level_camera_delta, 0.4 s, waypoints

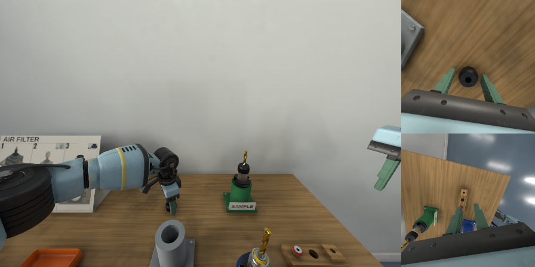R 397 207 211, 1 100 0, 43 -1 -90, 26. L -121 460 394, 0 100 0, -47 0 88, 60. Head 0 22. Camera 481, 0 37 93, 100 0 0

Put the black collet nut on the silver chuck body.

R500500500 L500499500500500500471 E500500
